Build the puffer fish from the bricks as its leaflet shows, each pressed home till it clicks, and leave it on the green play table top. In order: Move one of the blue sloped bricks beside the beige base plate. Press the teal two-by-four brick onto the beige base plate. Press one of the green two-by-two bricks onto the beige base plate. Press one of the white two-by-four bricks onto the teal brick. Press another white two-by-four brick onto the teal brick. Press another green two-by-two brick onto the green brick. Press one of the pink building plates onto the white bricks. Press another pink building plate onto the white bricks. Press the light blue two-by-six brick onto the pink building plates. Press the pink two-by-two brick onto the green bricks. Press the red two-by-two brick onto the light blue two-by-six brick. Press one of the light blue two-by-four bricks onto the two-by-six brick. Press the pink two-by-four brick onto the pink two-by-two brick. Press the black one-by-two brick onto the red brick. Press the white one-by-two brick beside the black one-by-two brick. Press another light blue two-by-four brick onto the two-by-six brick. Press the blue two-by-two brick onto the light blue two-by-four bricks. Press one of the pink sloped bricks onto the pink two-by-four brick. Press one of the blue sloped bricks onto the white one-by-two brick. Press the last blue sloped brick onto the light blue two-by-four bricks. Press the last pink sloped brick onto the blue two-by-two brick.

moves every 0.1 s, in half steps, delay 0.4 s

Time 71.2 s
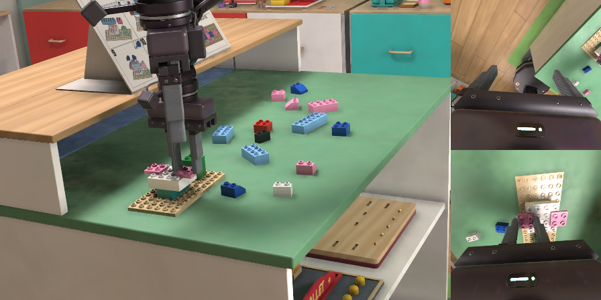C519 R474616559500600500410500544034e531522594 L478570479500600500492500600110e530486432

R507478519500510500500e506466539
R520478535500520500540e512460561
R536486557500532500540e520474588
R549496575500542500540e531488606
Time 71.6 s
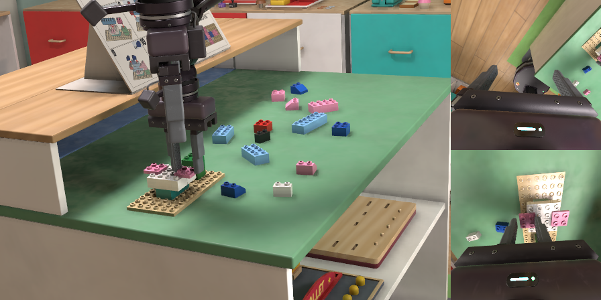C519 R474614560500600500410500544034e531521596 L478570479500600500492500600110e530486432

R554504584498548500540e541482605 Le509498490
R557510588498550498540e549484601
R561514589500550498540e556496596
R561514589500552498540e564502593
